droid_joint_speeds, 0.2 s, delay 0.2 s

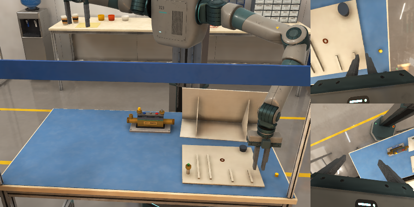R joints 112 80 -80 127 -67 112 -128, 384 -434 519, 0 0 -100, 0 100 0, 128. L joints 76 75 -121 83 -88 45 -144, 444 642 48, 0 0 -100, -46 89 -1, 24. Torso joints 929. Base. Camera 1572 862 889, -74 -50 -45, -55 83 0

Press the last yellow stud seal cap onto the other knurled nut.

[0.00, 0.00, 0.00, 0.00, 0.00, 0.00, 0.00, 0.00, -0.13, 0.04, 0.05, -0.19, 0.19, -0.06, -0.26, 0.81, 0.000, 0.000, 0.000, 0.00]
